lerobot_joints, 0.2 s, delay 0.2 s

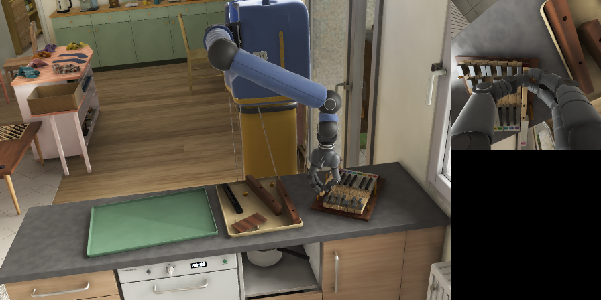R joints 100 2 -118 84 -67 16 -68, 763 124 110, -7 -4 -100, -51 -86 7, 4, tips 0 -14 175, 15 13 177, -15 14 177. Torso joints 858. Base. Camera 2379 -223 1131, -89 -1 -45, 3 100 -8
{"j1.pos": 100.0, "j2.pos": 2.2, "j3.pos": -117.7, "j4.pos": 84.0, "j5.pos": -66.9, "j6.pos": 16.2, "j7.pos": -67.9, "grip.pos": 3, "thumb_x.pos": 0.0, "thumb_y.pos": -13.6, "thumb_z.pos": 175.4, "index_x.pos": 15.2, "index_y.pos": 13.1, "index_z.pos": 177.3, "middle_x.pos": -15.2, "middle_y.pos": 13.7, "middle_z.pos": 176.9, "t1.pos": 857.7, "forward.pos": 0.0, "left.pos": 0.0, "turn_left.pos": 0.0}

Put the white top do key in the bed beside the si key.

{"j1.pos": 100.1, "j2.pos": 1.6, "j3.pos": -118.2, "j4.pos": 85.4, "j5.pos": -66.8, "j6.pos": 13.3, "j7.pos": -66.0, "grip.pos": 0, "thumb_x.pos": 0.0, "thumb_y.pos": 12.2, "thumb_z.pos": 161.6, "index_x.pos": 15.2, "index_y.pos": -9.1, "index_z.pos": 167.1, "middle_x.pos": -15.2, "middle_y.pos": -6.6, "middle_z.pos": 167.4, "t1.pos": 857.7, "forward.pos": 0.0, "left.pos": 0.0, "turn_left.pos": 0.0}
